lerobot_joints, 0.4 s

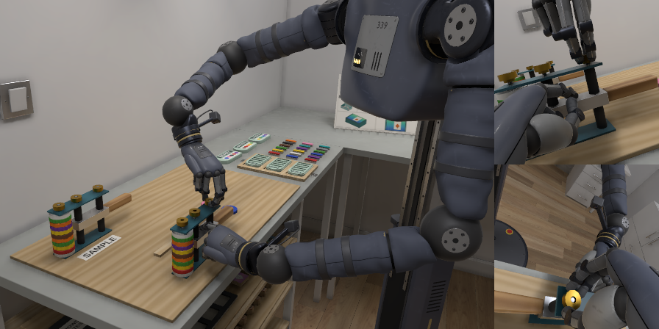R joints 62 43 -89 93 106 -61 -80, 423 -127 994, 0 -1 -100, -46 89 -1, 18, tips 15 30 124, 24 63 125, 6 63 125, -9 40 58, -21 40 53. L joints 3 12 -34 75 103 -33 -75, 416 -59 893, 4 -69 -72, -64 54 -54, 0, tips 33 -78 94, 29 -110 122, 6 -40 64, -10 -37 59, -22 -38 54. Torso joints 910. Camera 623 767 1423, -29 -89 -35, -96 29 4
{"right_j1.pos": 61.6, "right_j2.pos": 42.8, "right_j3.pos": -89.4, "right_j4.pos": 92.6, "right_j5.pos": 105.5, "right_j6.pos": -61.1, "right_j7.pos": -79.8, "right_grip.pos": 19, "right_thumb_x.pos": 15.3, "right_thumb_y.pos": 30.2, "right_thumb_z.pos": 123.9, "right_index_x.pos": 24.1, "right_index_y.pos": 63.5, "right_index_z.pos": 125.4, "right_middle_x.pos": 5.6, "right_middle_y.pos": 63.0, "right_middle_z.pos": 125.2, "right_ring_x.pos": -9.3, "right_ring_y.pos": 39.7, "right_ring_z.pos": 58.4, "right_little_x.pos": -20.9, "right_little_y.pos": 39.6, "right_little_z.pos": 52.9, "left_j1.pos": 3.1, "left_j2.pos": 11.6, "left_j3.pos": -34.1, "left_j4.pos": 75.3, "left_j5.pos": 103.1, "left_j6.pos": -33.1, "left_j7.pos": -75.2, "left_grip.pos": 0, "left_thumb_x.pos": 32.5, "left_thumb_y.pos": -78.3, "left_thumb_z.pos": 94.3, "left_index_x.pos": 28.5, "left_index_y.pos": -109.7, "left_index_z.pos": 121.6, "left_middle_x.pos": 5.5, "left_middle_y.pos": -40.1, "left_middle_z.pos": 63.9, "left_ring_x.pos": -9.7, "left_ring_y.pos": -37.3, "left_ring_z.pos": 58.8, "left_little_x.pos": -22.2, "left_little_y.pos": -37.6, "left_little_z.pos": 54.5, "t1.pos": 910.2}

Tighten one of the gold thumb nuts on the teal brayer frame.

{"right_j1.pos": 58.8, "right_j2.pos": 52.1, "right_j3.pos": -91.6, "right_j4.pos": 107.0, "right_j5.pos": 80.4, "right_j6.pos": -37.3, "right_j7.pos": -28.4, "right_grip.pos": 3, "right_thumb_x.pos": 16.1, "right_thumb_y.pos": 38.5, "right_thumb_z.pos": 121.7, "right_index_x.pos": 23.3, "right_index_y.pos": 59.2, "right_index_z.pos": 123.7, "right_middle_x.pos": 5.6, "right_middle_y.pos": 59.5, "right_middle_z.pos": 124.0, "right_ring_x.pos": -10.1, "right_ring_y.pos": 41.5, "right_ring_z.pos": 56.4, "right_little_x.pos": -20.9, "right_little_y.pos": 40.5, "right_little_z.pos": 51.2, "left_j1.pos": 4.0, "left_j2.pos": 12.1, "left_j3.pos": -35.7, "left_j4.pos": 74.2, "left_j5.pos": 100.9, "left_j6.pos": -31.8, "left_j7.pos": -72.4, "left_grip.pos": 0, "left_thumb_x.pos": 32.9, "left_thumb_y.pos": -78.1, "left_thumb_z.pos": 94.3, "left_index_x.pos": 22.2, "left_index_y.pos": -81.8, "left_index_z.pos": 127.1, "left_middle_x.pos": 5.6, "left_middle_y.pos": -40.1, "left_middle_z.pos": 63.8, "left_ring_x.pos": -9.7, "left_ring_y.pos": -37.4, "left_ring_z.pos": 58.6, "left_little_x.pos": -21.6, "left_little_y.pos": -36.8, "left_little_z.pos": 54.8, "t1.pos": 909.2}
